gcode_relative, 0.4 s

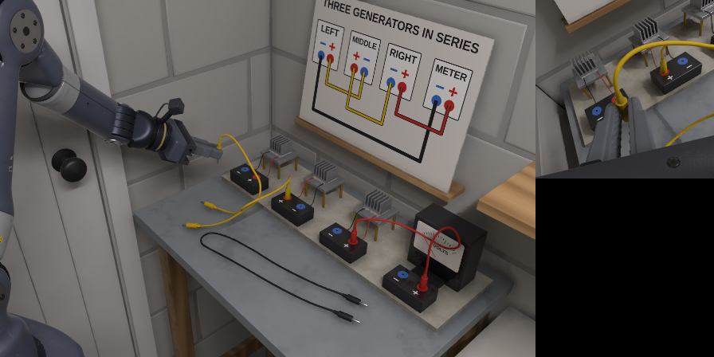R 613 -145 161, 59 -64 -49, -75 -66 -3, 11. Camera -298 -570 760, 79 26 -56, 32 -95 0

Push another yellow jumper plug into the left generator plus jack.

G91 G1 X61.5 Y-36.1 Z-46.4 A-4.9 B-2.3 C11.3 S0.5
